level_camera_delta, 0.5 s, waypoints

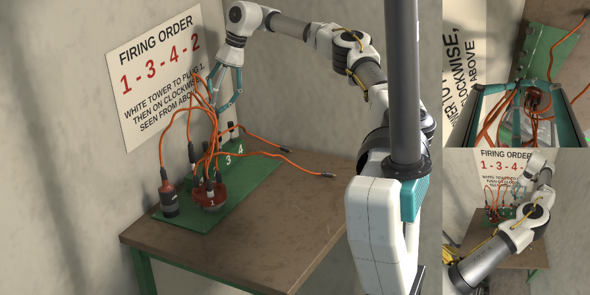R -134 885 1852, -41 91 -10, 63 20 -75, 10, tips 0 -8 199, 16 8 199, -8 5 199. Base. Camera 1125, -6 48 87, 99 13 0

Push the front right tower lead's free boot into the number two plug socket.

R455547498499500507490t500509497i488494495m511493495 B500500500
